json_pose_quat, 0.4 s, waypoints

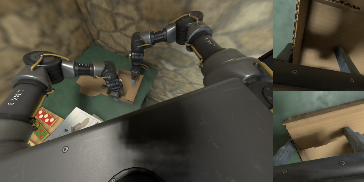R 485 -148 66, -13 9 -99, -78 61 16, 110. L 418 15 13, 3 -1 -100, 80 -60 3, 79. Base. Head -19 65. Camera 107 -21 675, 41 -14 -90, -33 -95 0
{"right": {"position": [0.485, -0.148, 0.066], "rotation": [0.040, 0.439, -0.895, -0.069], "gripper": 0.110}, "left": {"position": [0.418, 0.015, 0.013], "rotation": [0.012, 0.893, 0.450, 0.008], "gripper": 0.079}, "base": [0.000, 0.000, 0.000], "head": [-0.333, 1.127]}

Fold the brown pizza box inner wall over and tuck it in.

{"right": {"position": [0.484, -0.143, 0.053], "rotation": [0.000, 0.442, -0.897, -0.002]}, "left": {"position": [0.414, 0.015, 0.005], "rotation": [-0.001, 0.896, 0.444, -0.004], "gripper": 0.078}, "base": [0.000, 0.000, 0.001]}
